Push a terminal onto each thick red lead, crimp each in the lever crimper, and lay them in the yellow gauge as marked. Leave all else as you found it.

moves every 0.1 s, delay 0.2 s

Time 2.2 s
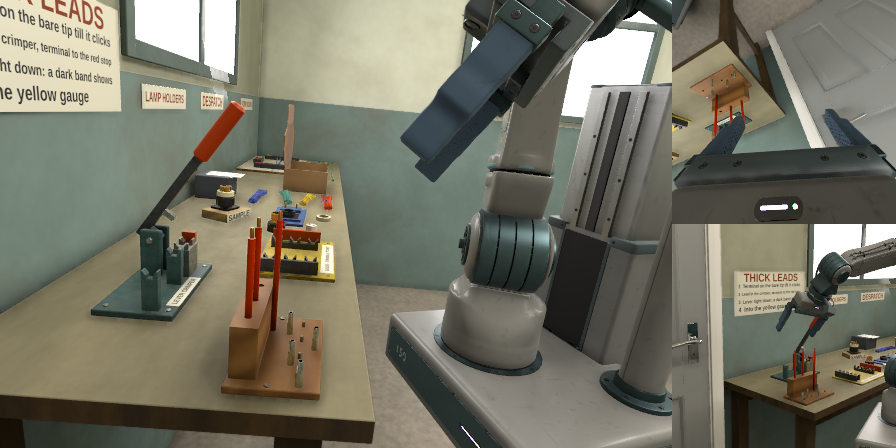C515 R514510325442581497474478406110e568451411

hold
B495500500
B484500500
B468500500
B453500500
B443500499
B439500499
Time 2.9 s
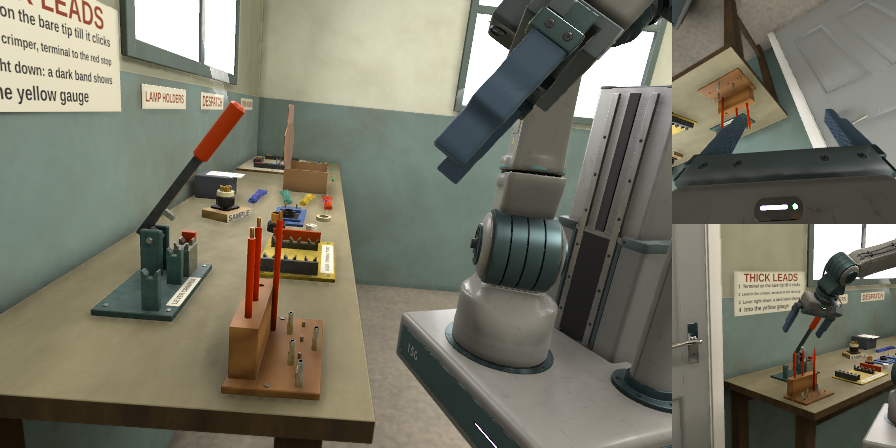C515 R524510328442581498474479406110e578451415

B442500499
B450500499
B463500499
B479500500
hold
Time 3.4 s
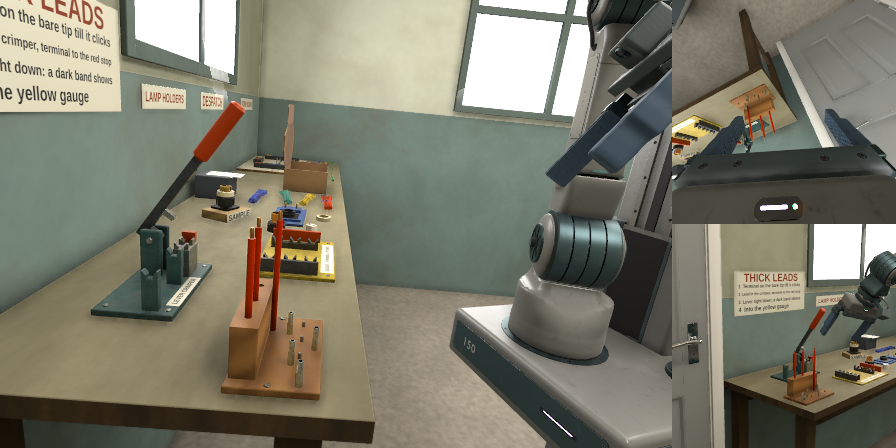C515 R550510338442581498474478406110e604451424

hold
hold
hold
hold
hold
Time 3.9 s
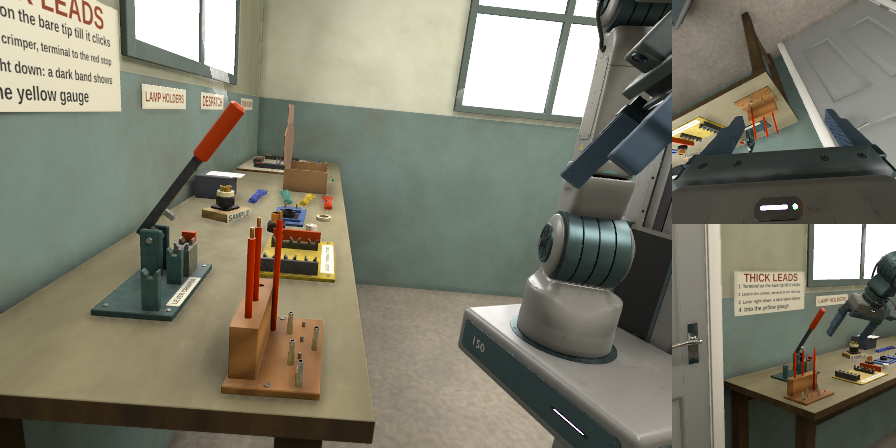C515 R551510338442581498474478406110e605451424

R495504502497506499460
R489510505493512498460
R479518508488522496460
R473524510484529495460
R469527512482533494461
R469528512481534494500
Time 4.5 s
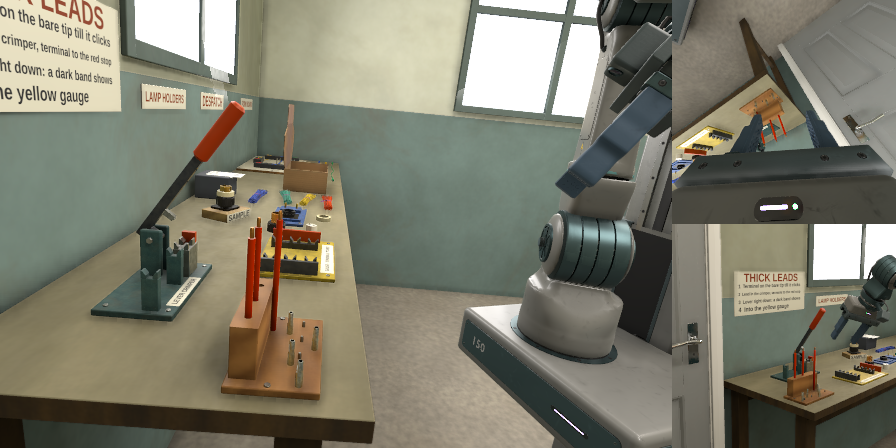C515 R545515340445583500453470417045e605451422

R469527512480534494500
R469527511480534494500
R469527511481534494500
R469527511481534493500
R468528510481534494500
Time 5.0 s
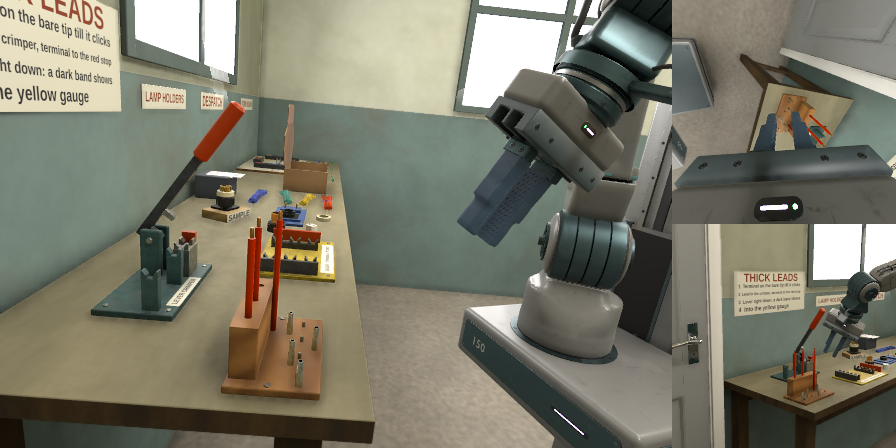C515 R529529346455589501414457471020e601451415

R468527511481534494500
R469527511481533494500
R469526510481533494500
R468527510481534494500
R468527509481534494500
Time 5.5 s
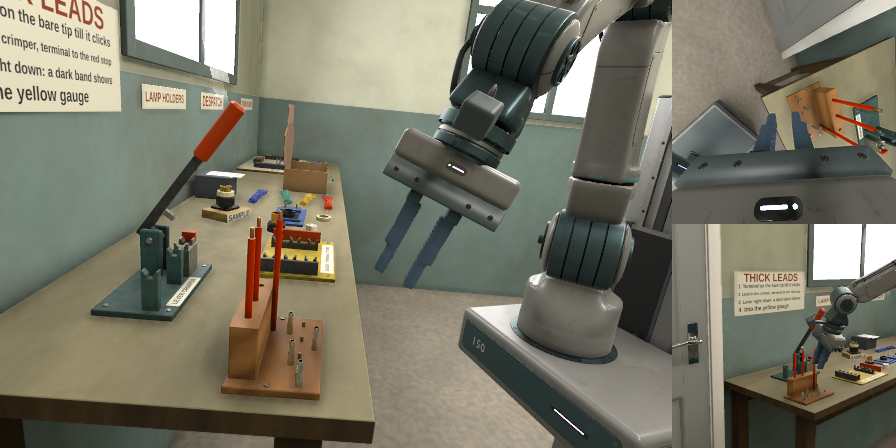C515 R513543351465594494412470538020e593452406

R468530510481533494500
R471531509483530495500
R480530506489521497500
R491524503494510498500
R499514501
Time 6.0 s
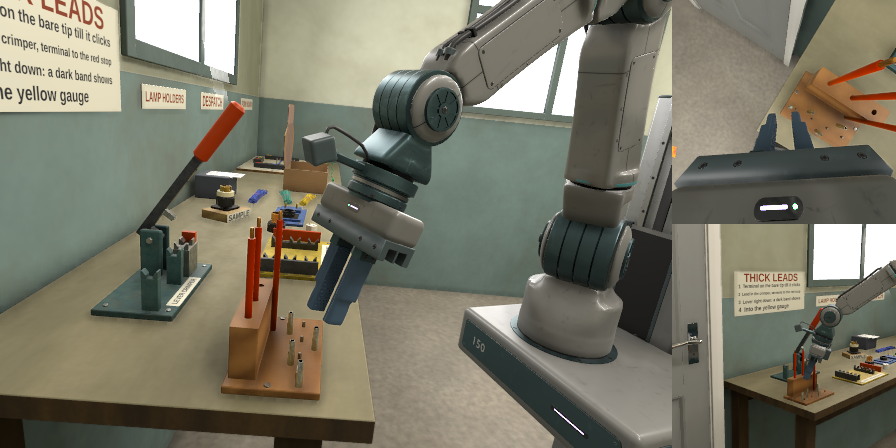C515 R498558355469594484447497585020e581456397

hold
R500500499
hold
hold
hold
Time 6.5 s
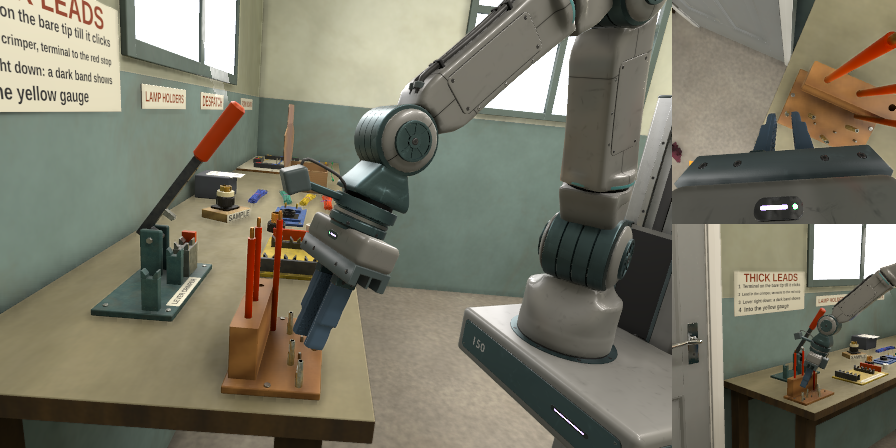C515 R497563356469593482451500587020e579457396

R498503500
R496506501
R495508501
R496508501
R497509501
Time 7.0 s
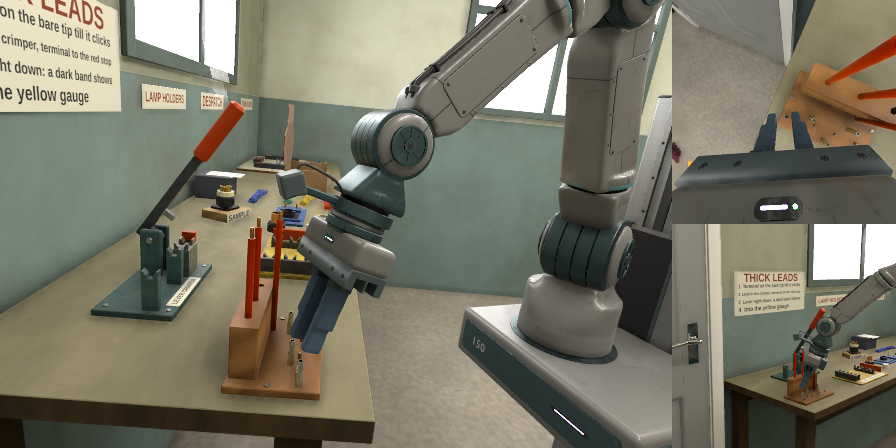C515 R495565356469593482451500587020e578457395

R498509501
R500512500
R500514500
R500513500
R500508501
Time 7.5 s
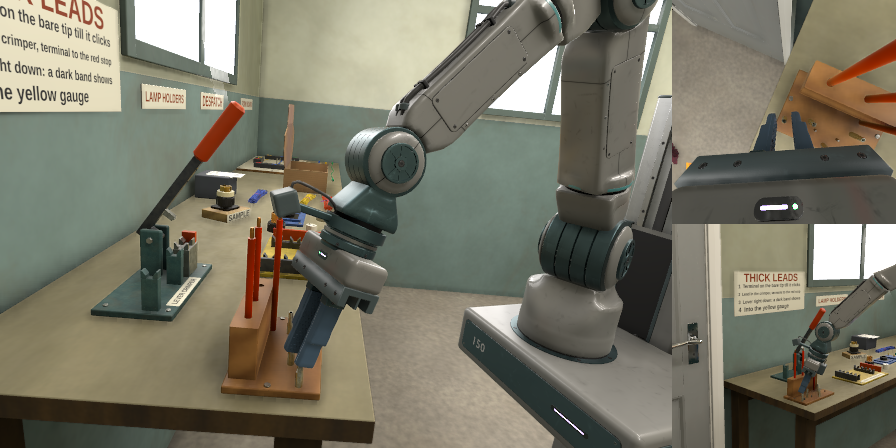C515 R494571356469593482451500587020e574459393

R501503500
hold
hold
R500500500500500500480
hold
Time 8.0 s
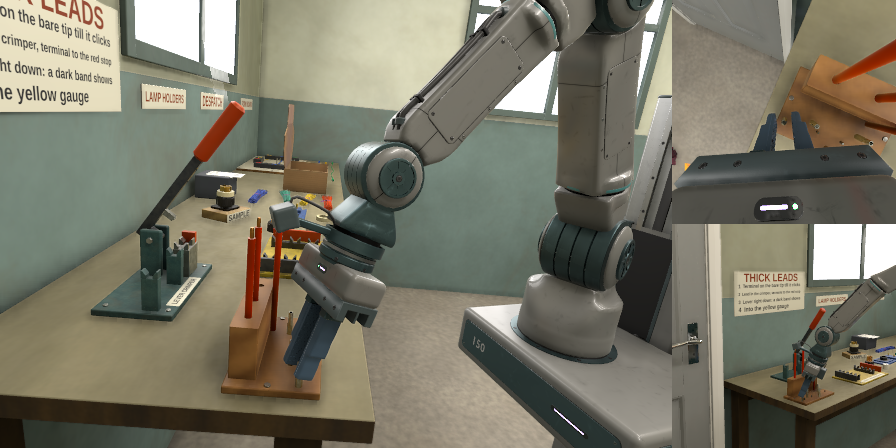C515 R495573356469593482450500587020e573459393

hold
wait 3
R500492500
R500482501
R498466501500501499500e517493506
R496455501501501498500
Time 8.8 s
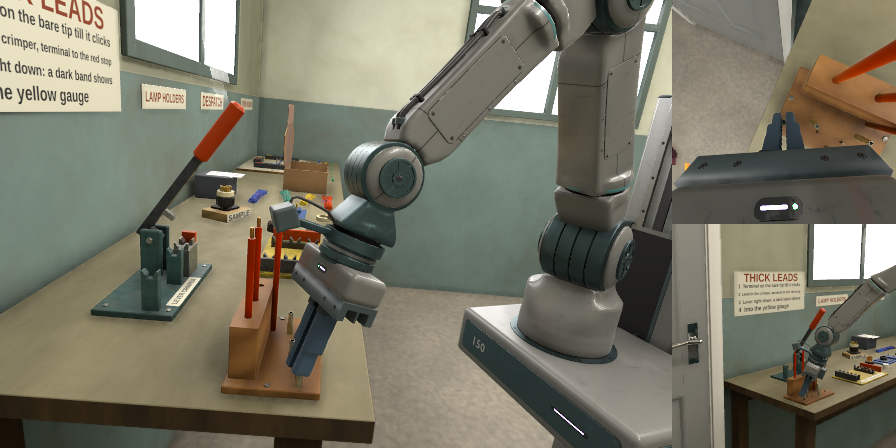C515 R494571356469593482451500587005e575459394

R492446501501501497500
R489444504501502497500
R486444506501502496500
R483446507501503497500
R478450509500504500500
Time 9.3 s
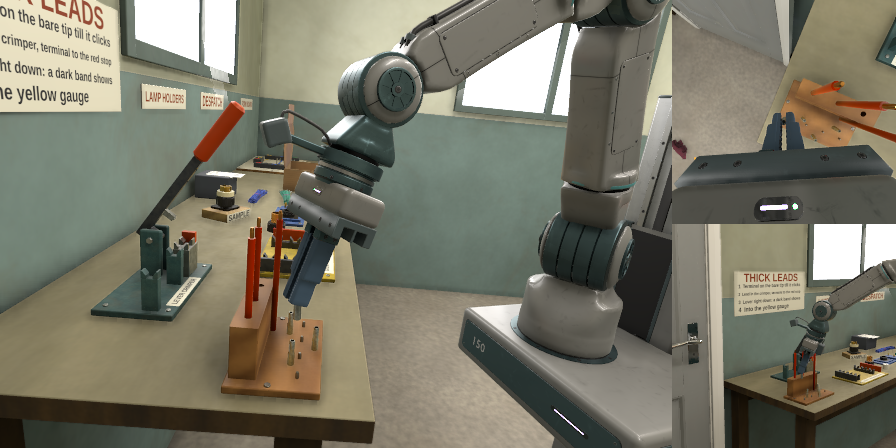C515 R491547357472595484453501588005e581456398

R475457512500505503500
R476475512499505505500
R480492510499504505500
R489501506499502504500
R496501502
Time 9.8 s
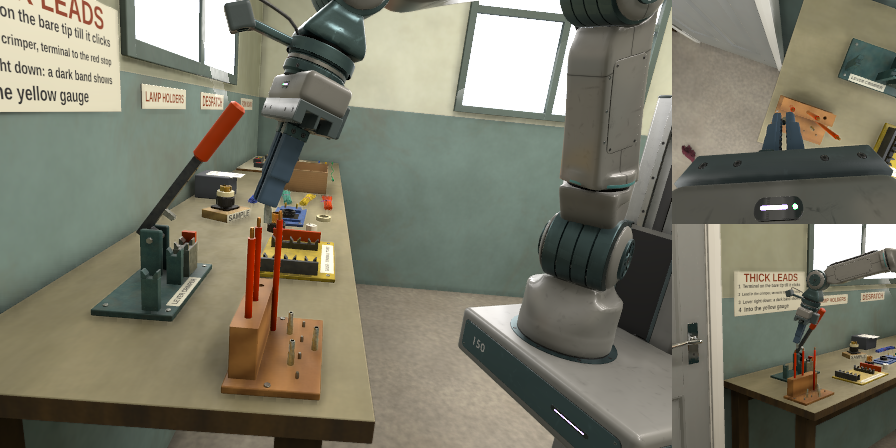C515 R480527362469594486459500591005e580456399

hold
hold
hold
R500503500
R499505501
R499507501
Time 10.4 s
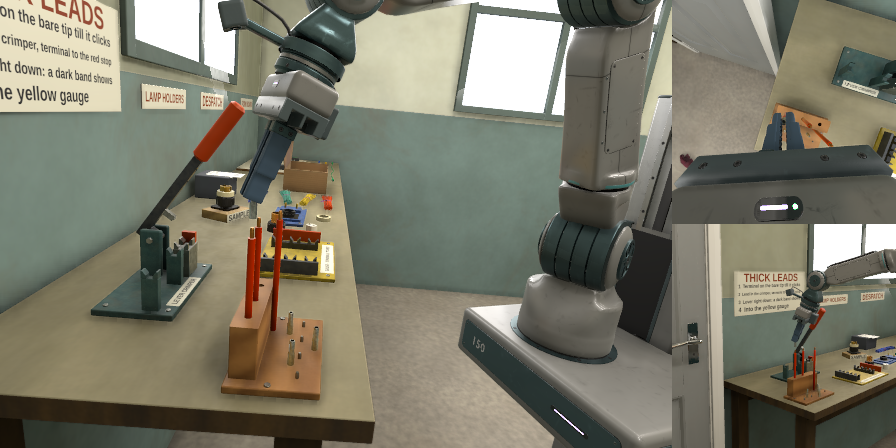C515 R478527363467593486460500592005e580456399

R499507500
R500507500
R500507500
hold
hold
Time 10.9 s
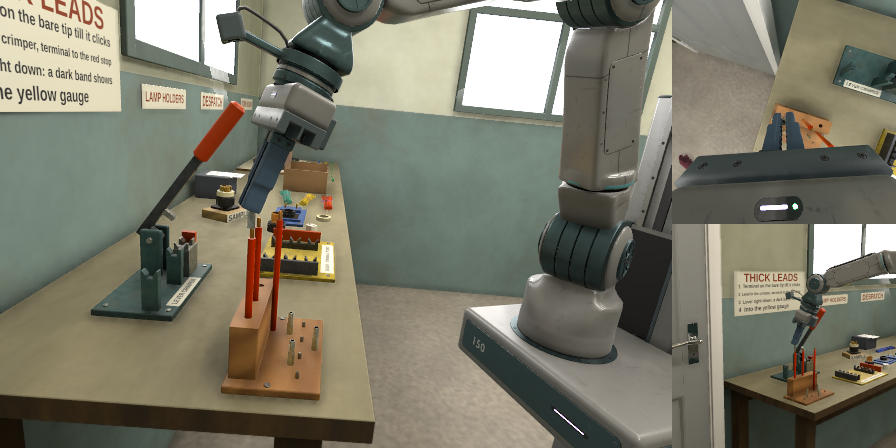C515 R478531363467593486460500592005e579456399

R500500500
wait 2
R500504500
R500509500
R500512500
R501513501
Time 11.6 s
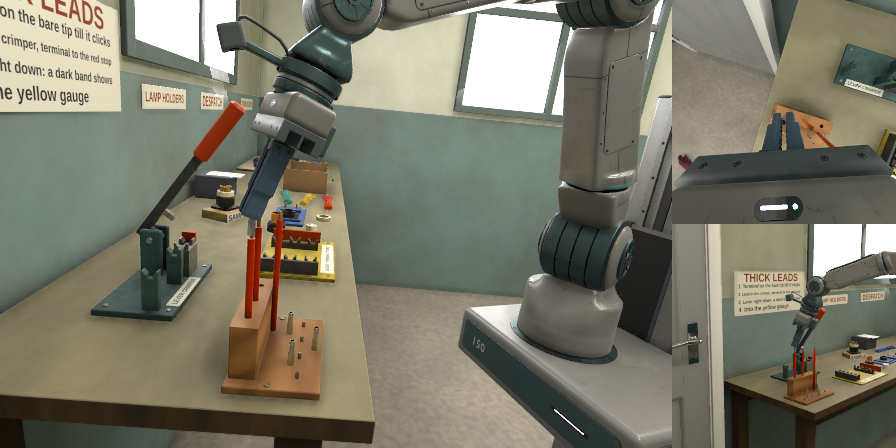C515 R478533363466593486460500592005e578456398

R500516500
R499518500
hold
R500517500
R500511499
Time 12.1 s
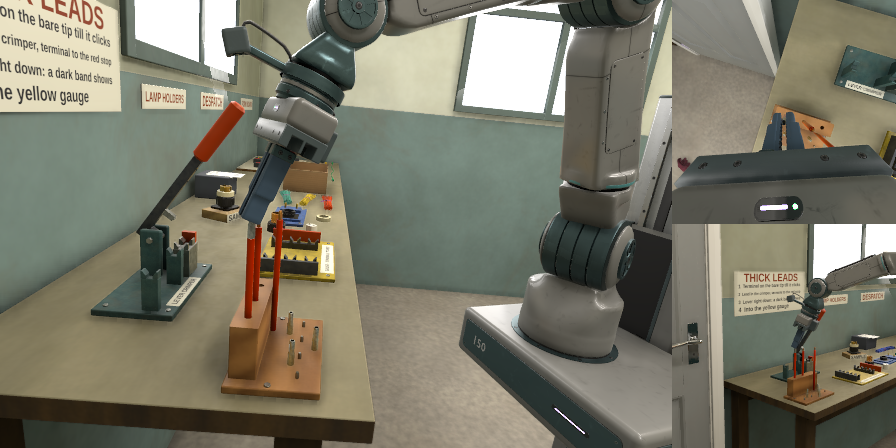C515 R478533363464592485460500592006e579456399

R500504499
R499499499
R500495500
hold
R501496501
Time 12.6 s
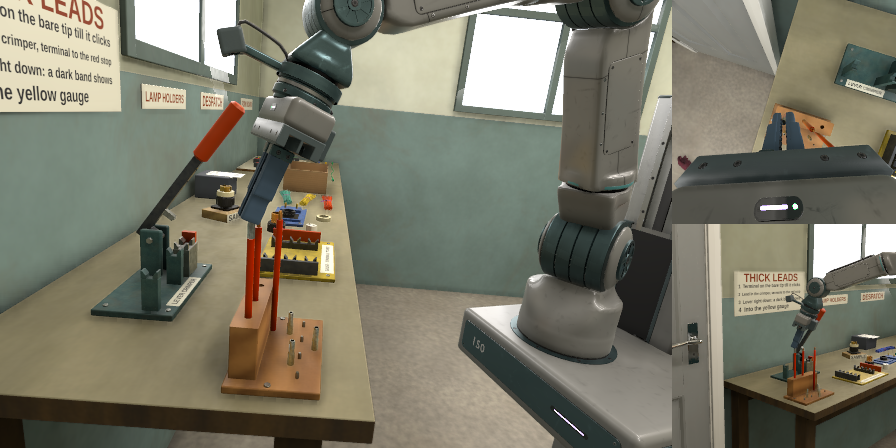C515 R478532363466593486460500592005e579457398

hold
hold
hold
R500503500
R500506500
R500506500
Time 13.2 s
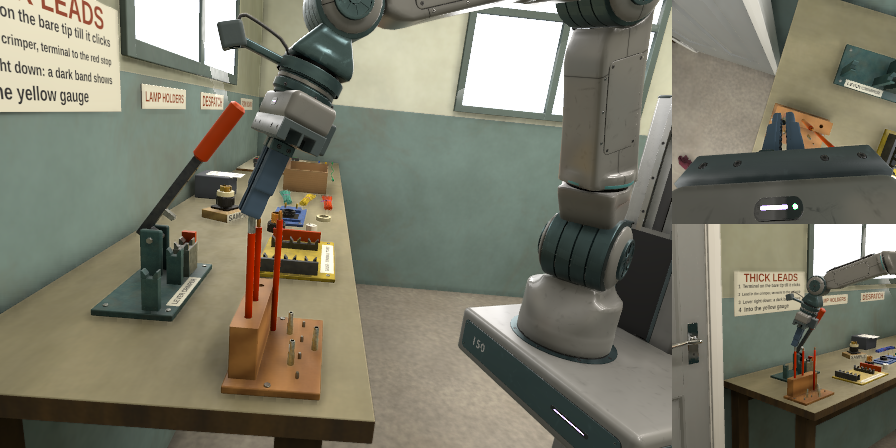C515 R478531363466593485460500592005e579456399

R501503500500500499515
hold
hold
hold
hold
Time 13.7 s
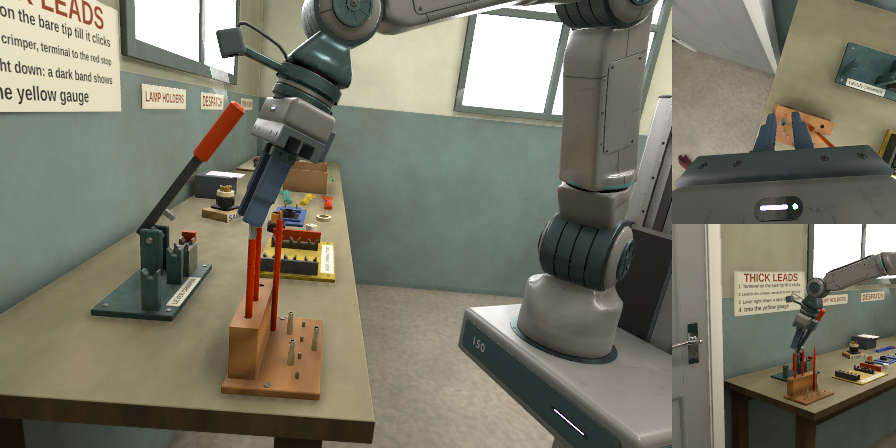C515 R478533363467593486460500592020e578456398

hold
hold
R504495502
R510493504
R518508505500500498500
R522531505501499496500
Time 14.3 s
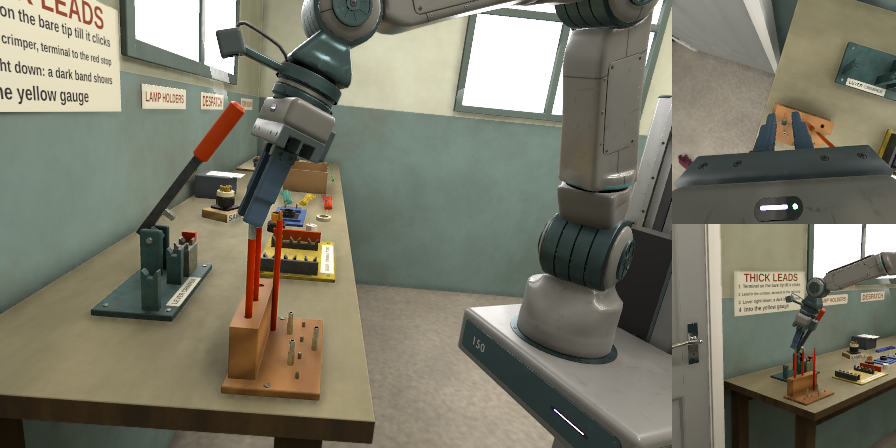C515 R479532363467593486460500592020e580456400

R522549504
R519554504
R515554503500499502500
R510550502500499503500
R506538501
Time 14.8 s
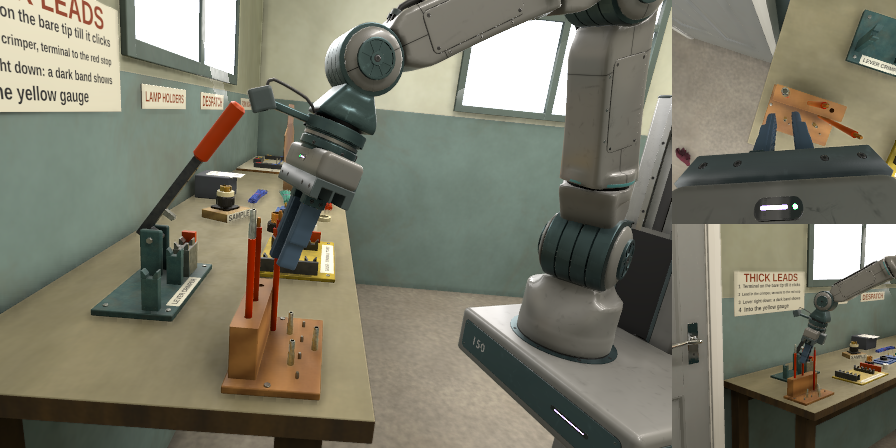C515 R489551366470594486459501591020e580456399

R503525501500500501500
R501512500
R500504500
hold
hold
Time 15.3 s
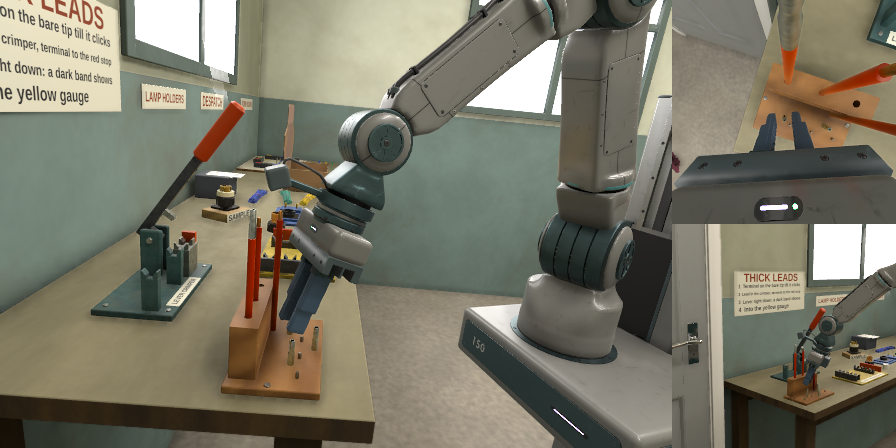C515 R491565366468593486459500591020e577457397

R500506500
R500512500
R500517500
R500516500
R500512501
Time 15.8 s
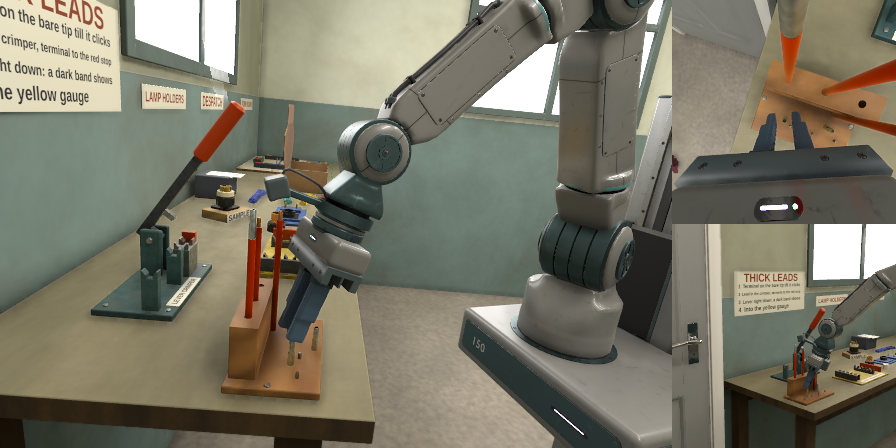C515 R491569366468594486458500591020e575458396

R500507500
R500503500
R500501500
hold
R500499500500500500480
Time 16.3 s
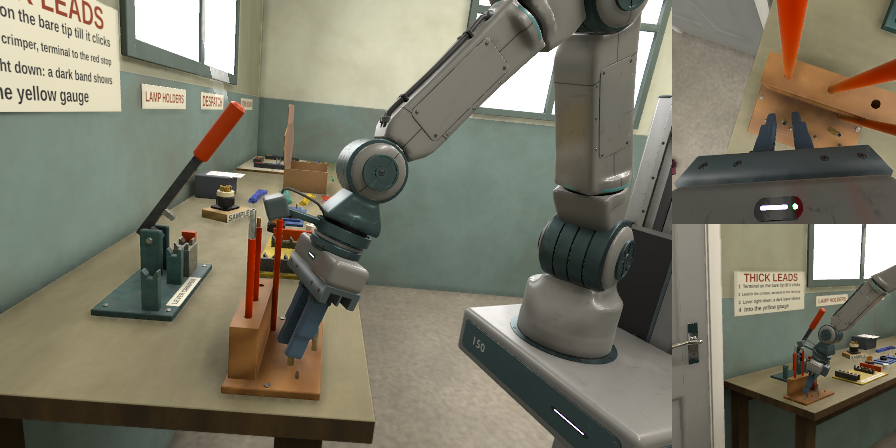C515 R491573366468594486458500591020e572459395

hold
hold
hold
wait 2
R500490500e507497499
R499476500
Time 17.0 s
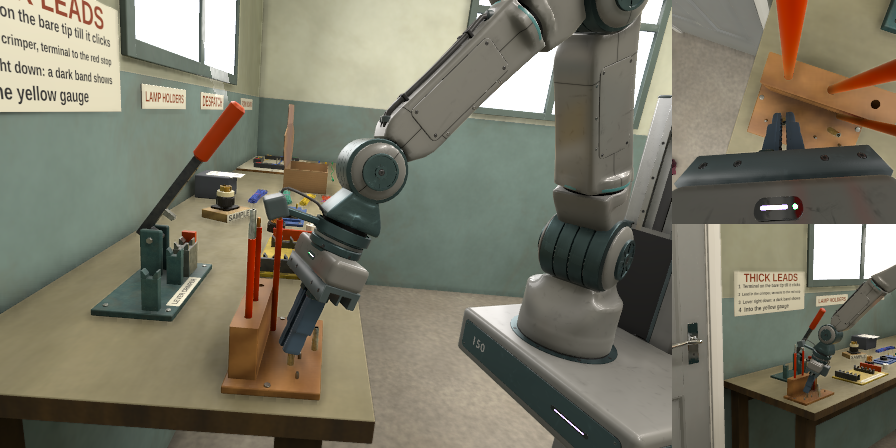C515 R491573366468594486458500591005e573459395

R497456501500500499500
R495443503500500497500
R491434505500501495500
R488433506500501495500
R482435510500503498500
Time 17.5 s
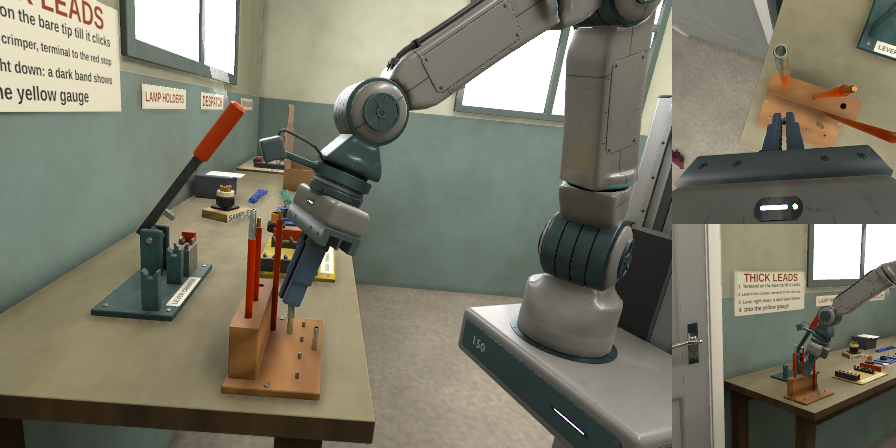C515 R489550367471595486459501591005e581455400

R478442514500505501500
R477462516500506504500
R478485515500506505500
R486498510500504504500
hold
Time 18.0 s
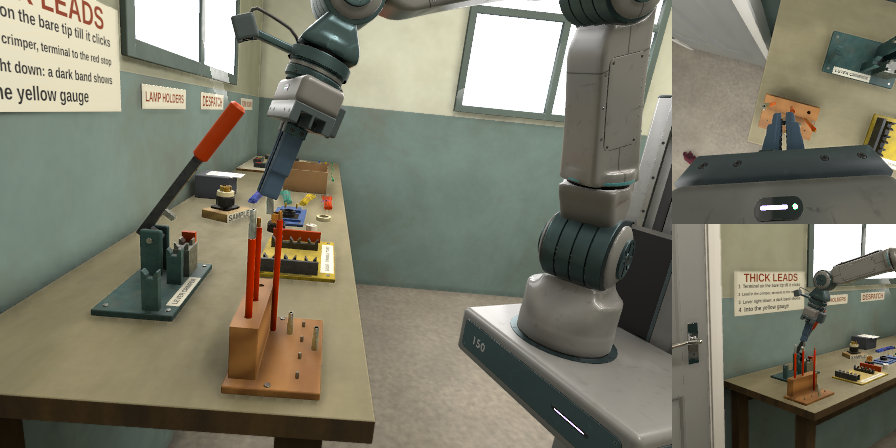C515 R479527373468594488466501594005e581455402

hold
hold
hold
R501502500
R501504500
R501506500
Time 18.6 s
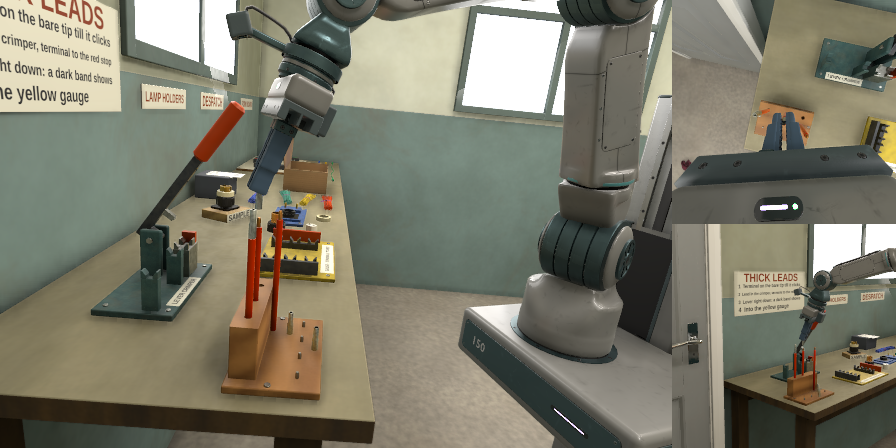C515 R478527374466593488468500595005e581455402

R500507500
R500507500
R500507500
hold
hold
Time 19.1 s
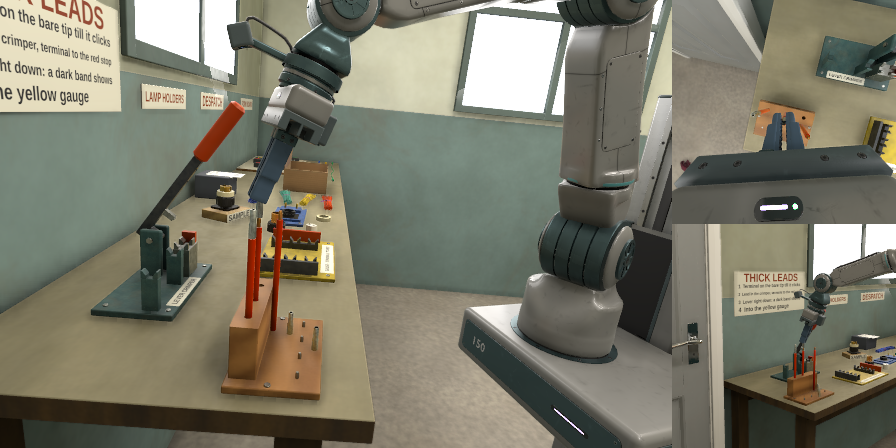C515 R478530374466593488468500595005e580455402

hold
R500504500
R500509500
R500512500
R500512501
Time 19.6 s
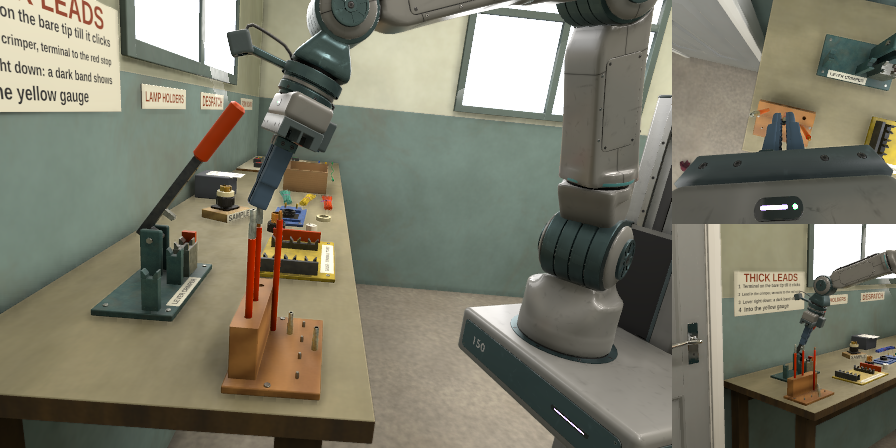C515 R478533374466593488468500595005e580455402

R500515500
R500517500501500499500
R500518499
R500517500
R500510500
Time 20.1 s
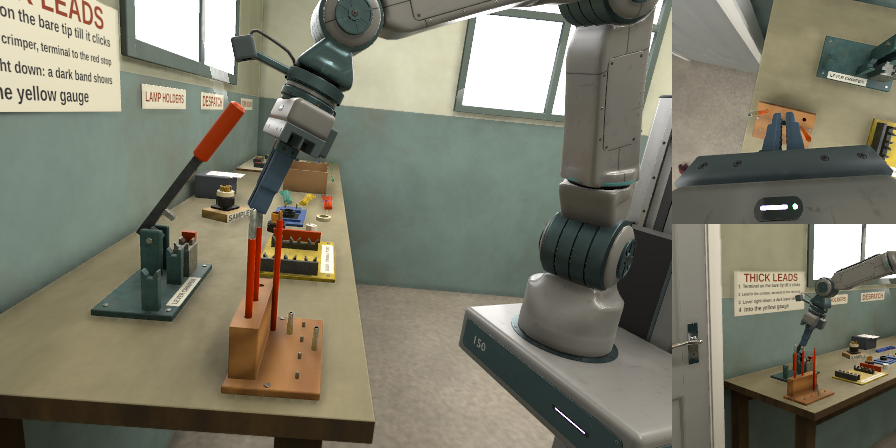C515 R478533374464592488468500595006e581455402

R500503500
R499498499
R500494500
hold
R501496501
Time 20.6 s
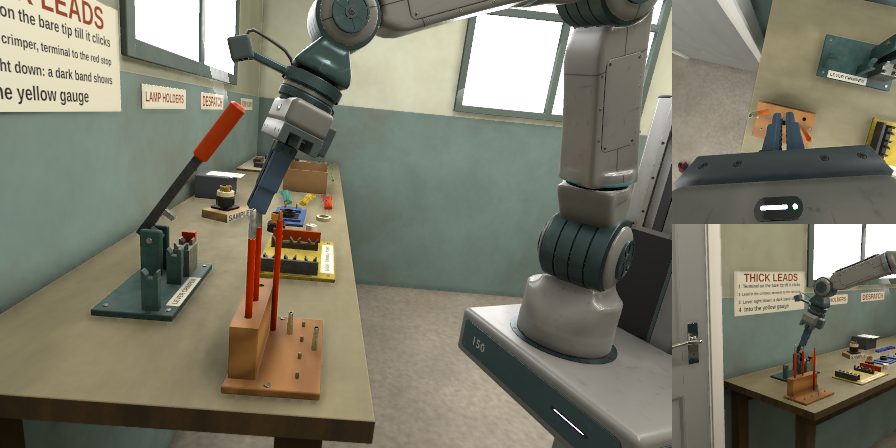C515 R478532374466593489468499595005e580455402

hold
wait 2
R500503500
R500506500
R500506500
R501503500500500500515
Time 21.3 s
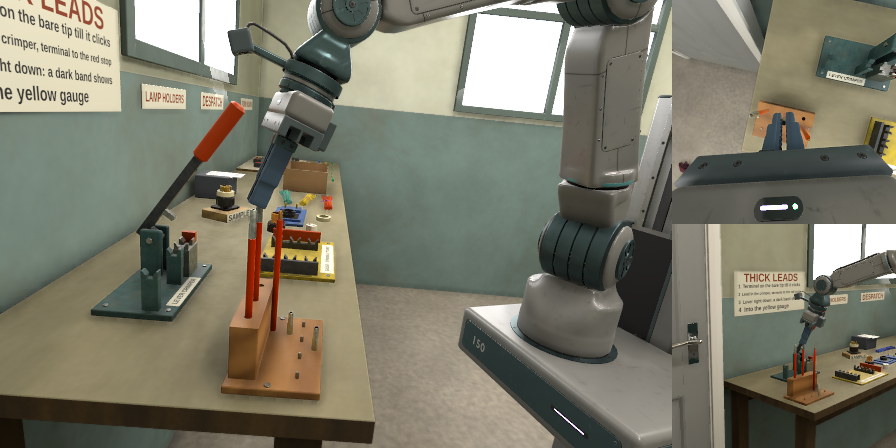C515 R478532374466593489468500595005e580455402

hold
hold
hold
hold
hold
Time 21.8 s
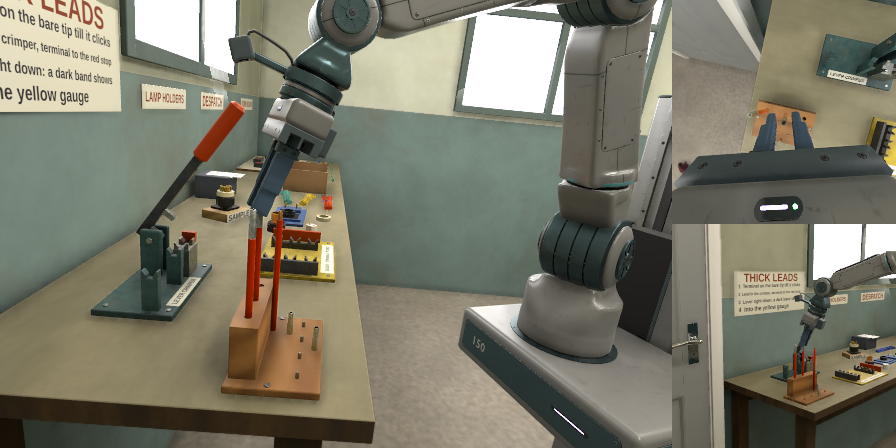C515 R478533374466593489468500595020e580455402

R505494501500500499500
R512493502500500498500
R522509502499500495500
R529532500499499493500
R530549499500498496500
R530553500501498500500
R527553502501497503500
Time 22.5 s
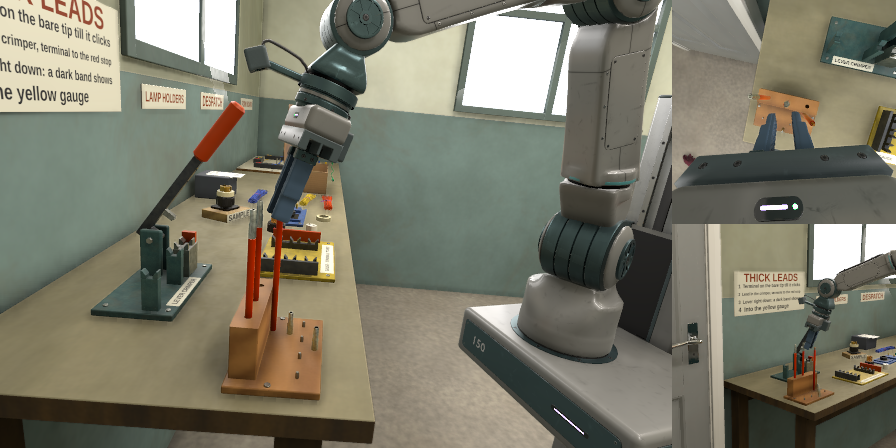C515 R487539375472595488467503594020e584454404

R521549502501497504500
R513539501
R506527500
R502514500
R501505501500500500500
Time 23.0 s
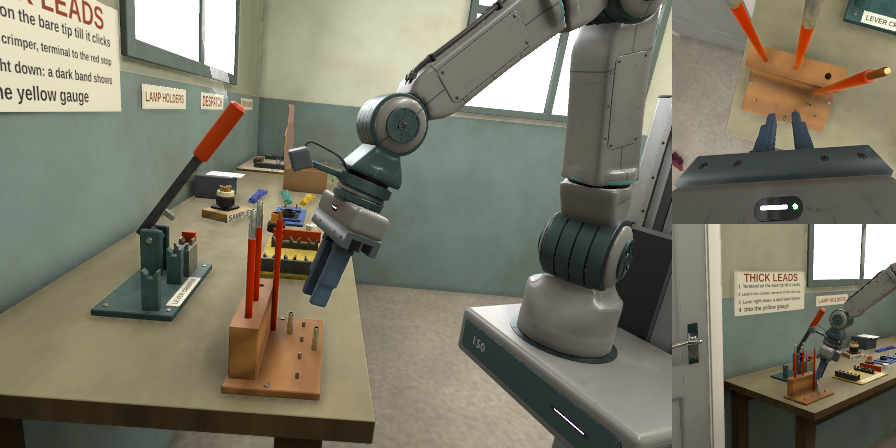C515 R498563375469594488463500593020e582454403

hold
hold
hold
R499506500
R499512500
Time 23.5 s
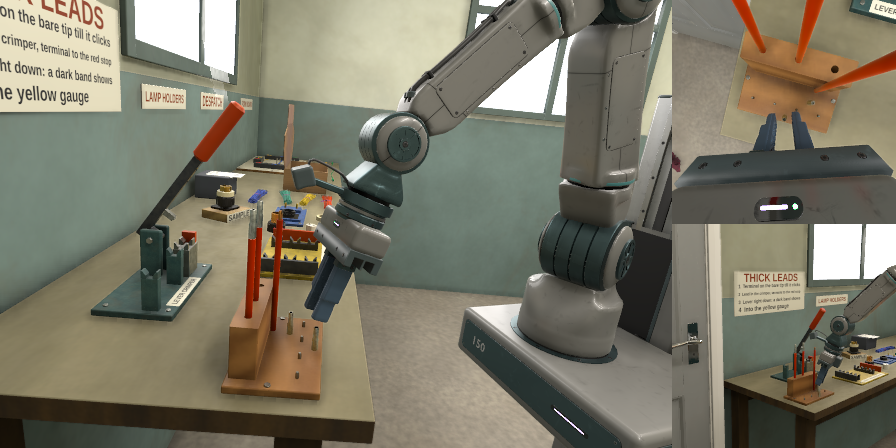C515 R498565375469594488463500593020e582455402

R499517500
R500516500
R501512500
R500507500
R500503500
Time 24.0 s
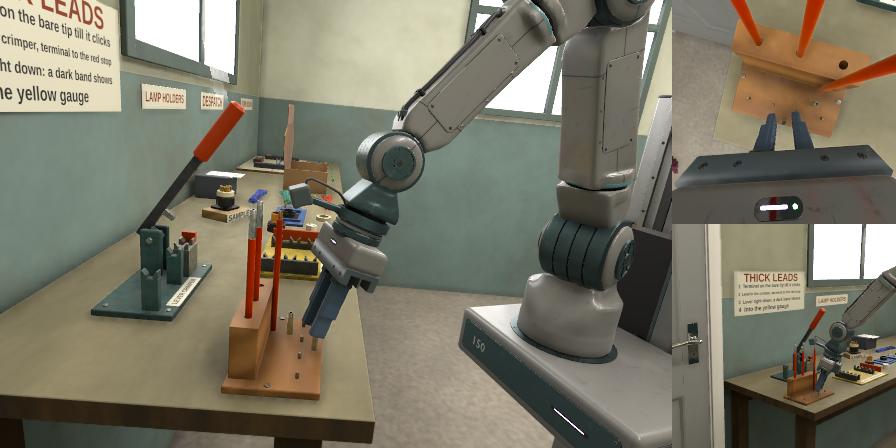C515 R498572375469594488463500593020e578456400

hold
hold
R500500500500500500480
hold
hold
hold
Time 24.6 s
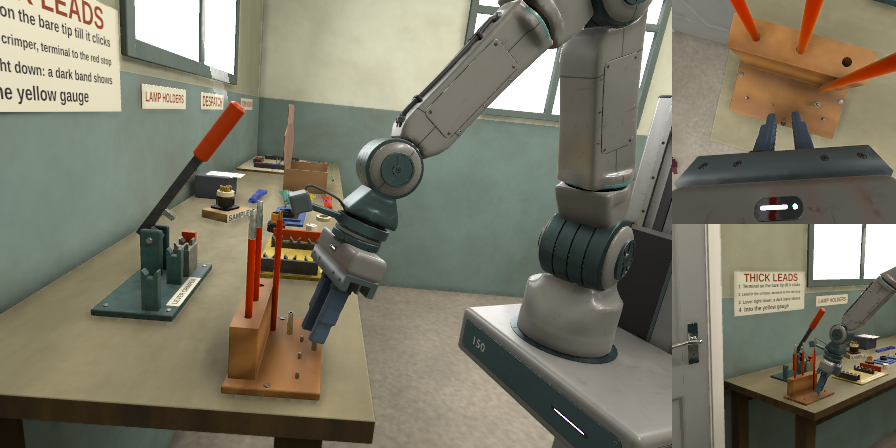C515 R498573375469594488463500593006e577456399

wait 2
R500492500
R500483500
R497467500
R494455501499501499500
R490446502499502498500
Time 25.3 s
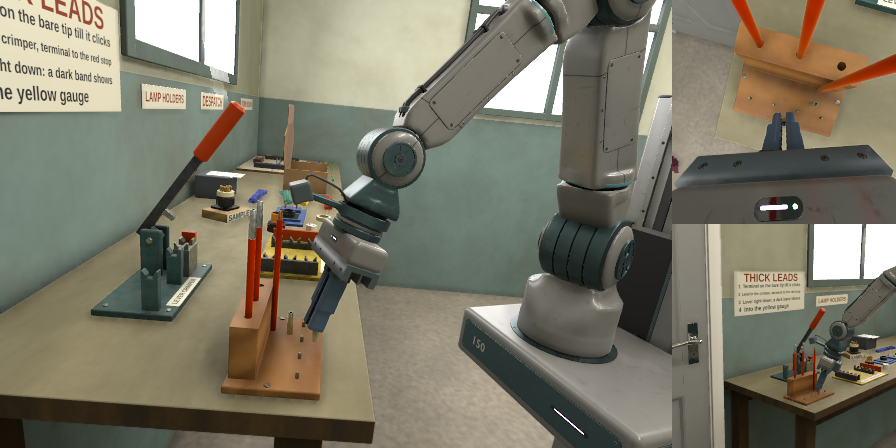C515 R497566375469594488463500593005e581455402

R486444504499503498500
R483444506499503498500
R482445509499504498500
R480450514500505500500
R479458517501505502500
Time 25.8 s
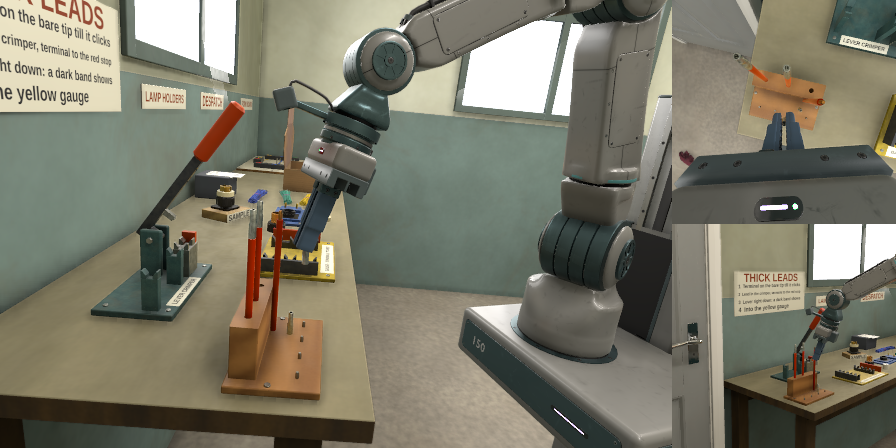C515 R490538378471595488468503595005e587453408

R482475519501505503500
R487491517501504503500
R493501510
R497502504501501501500
hold
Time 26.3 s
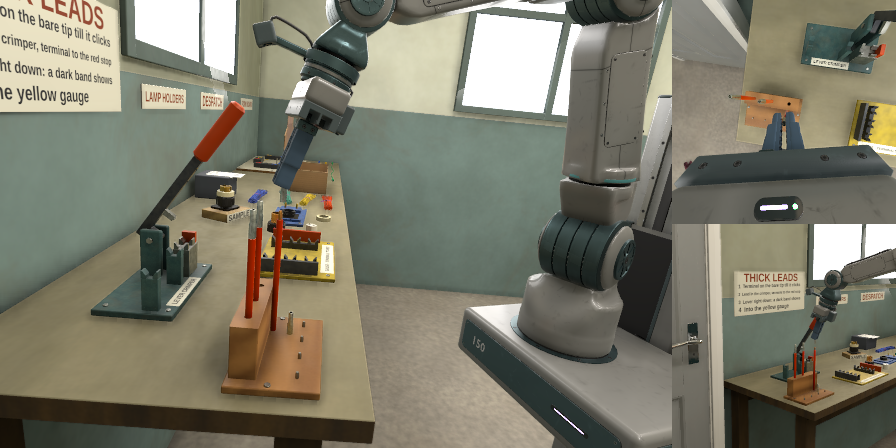C515 R483527385467594491475500597005e586453408

R500500500
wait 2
R501502499
R501505499
R501506499
R500507500
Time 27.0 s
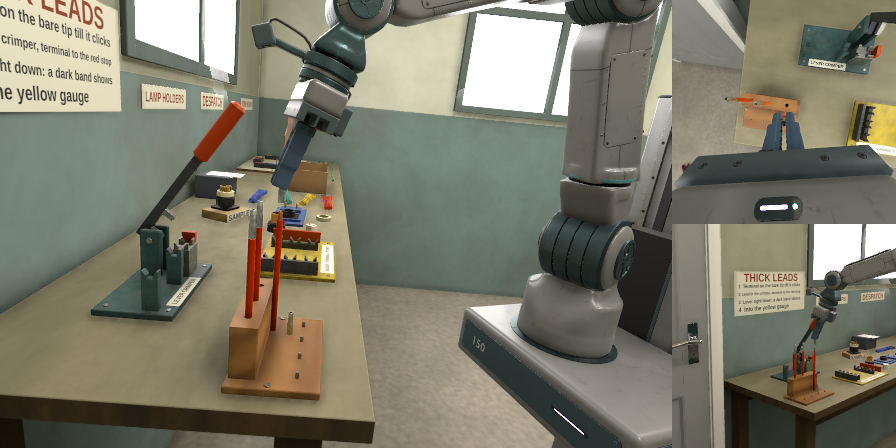C515 R483528385467594492475500597005e586453408

R500507500
R500506500
hold
hold
hold
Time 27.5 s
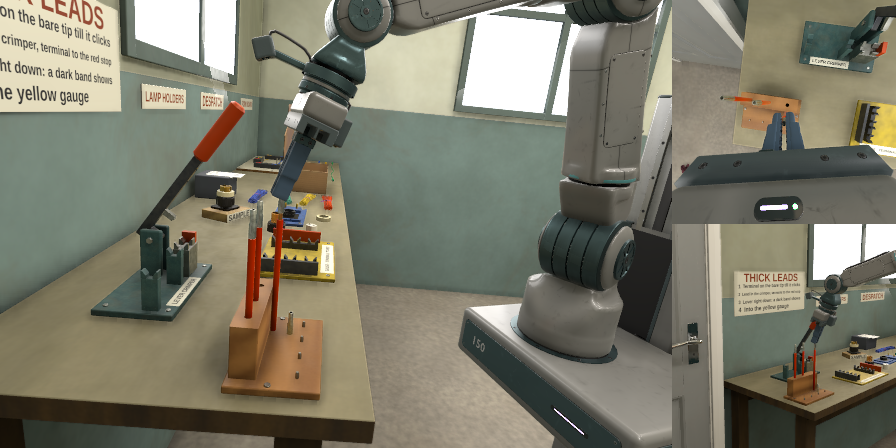C515 R483531385467594492475500597005e585453408

R500504500
R500509500
R500512500
R500511500e498502494
R500514500
R500516499
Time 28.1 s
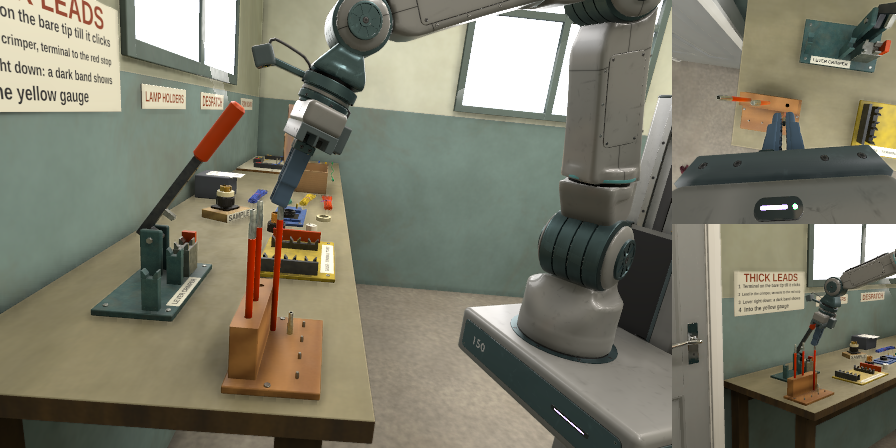C515 R483533385466594491475500597005e585453407

R500517500
R500515500
R500509499
R500502499
R500497499
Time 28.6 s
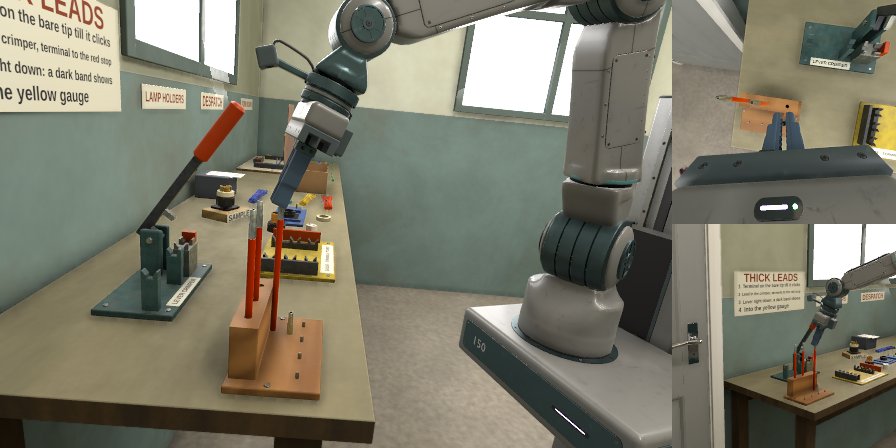C515 R483533385465593491475500597005e586453407

R500493500
R500493500
R500496500
hold
hold
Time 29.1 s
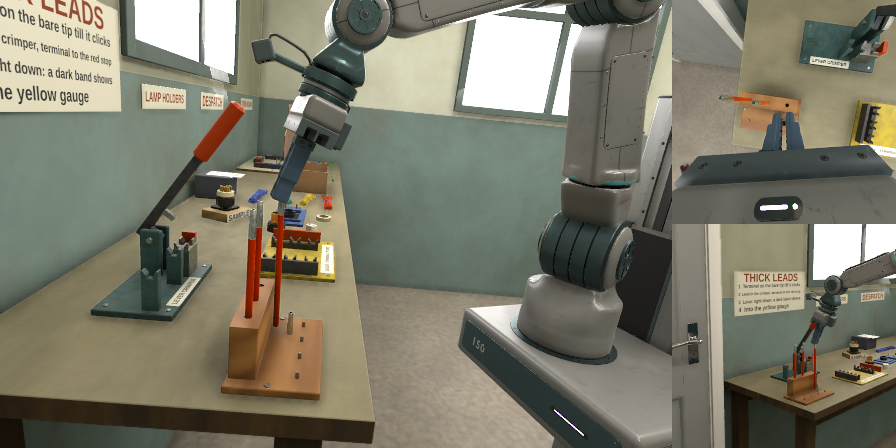C515 R483531385467594492475500597005e586453407

hold
R500504500
R500506500
R500506500
R500502500500500500515
hold
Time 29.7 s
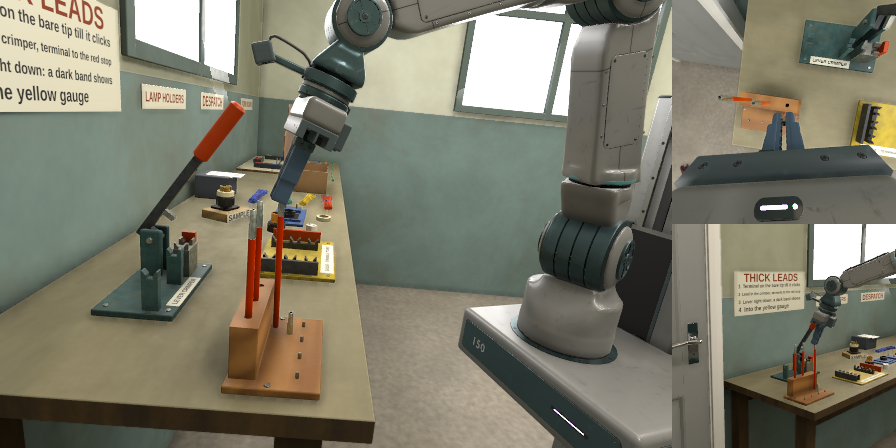C515 R483533385467594492475500597005e585454407

hold
hold
hold
hold
hold
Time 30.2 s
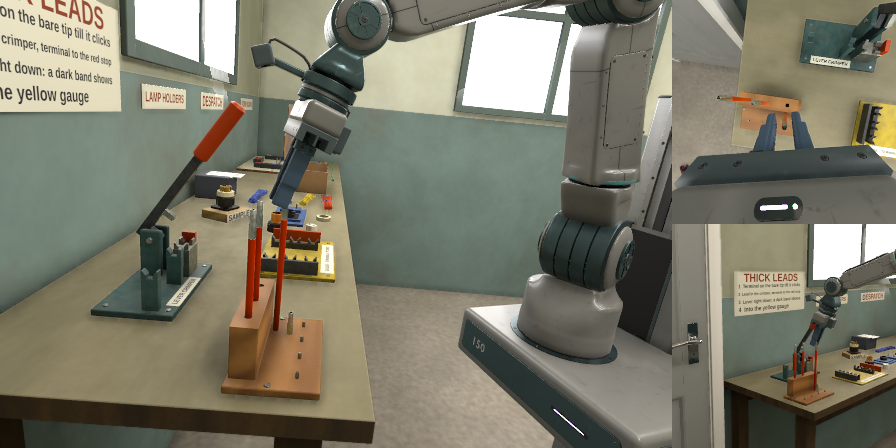C515 R483533385467594492475500597020e585454407

hold
hold
hold
hold
hold
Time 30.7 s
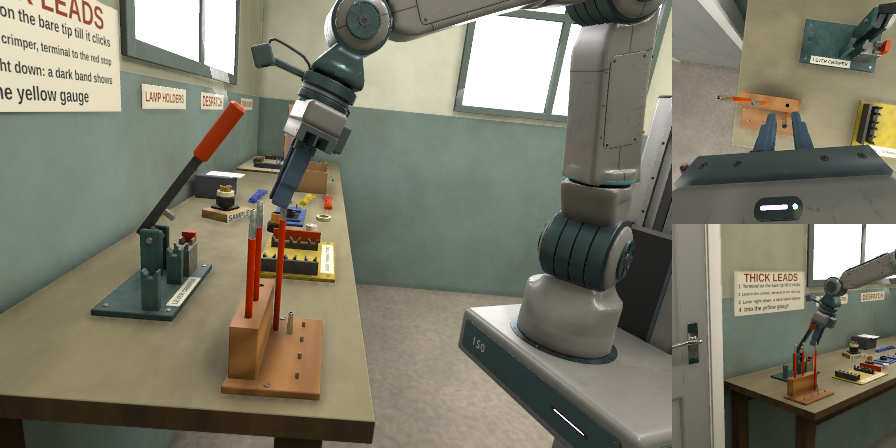C515 R483533385467594492475500597020e585454407

hold
hold
hold
hold
hold
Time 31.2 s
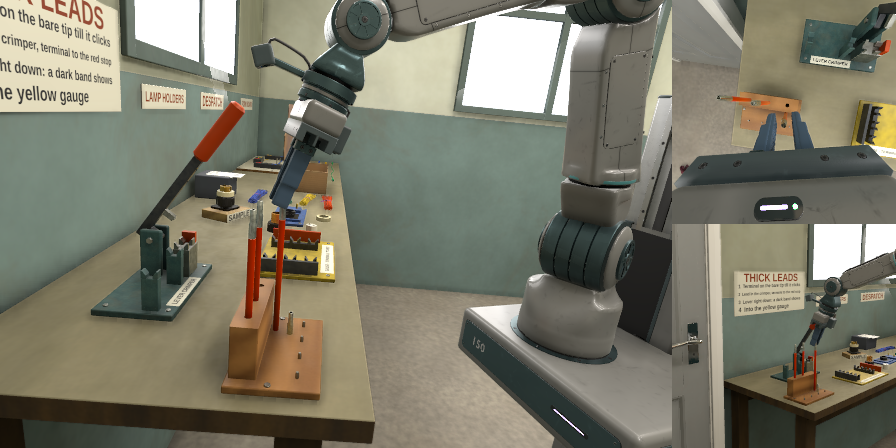C515 R483533385467594492475500597020e585454407

hold
hold
hold
hold
hold
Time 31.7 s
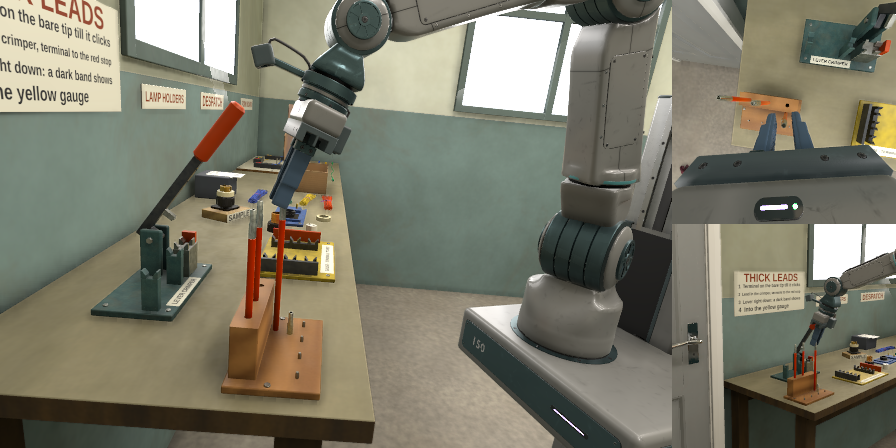C515 R483533385467594492475500597020e585454407

R506495502499498500500
R512492504498495501500
R518504508495486504500
R519521510492478507500
R515529511490476509500
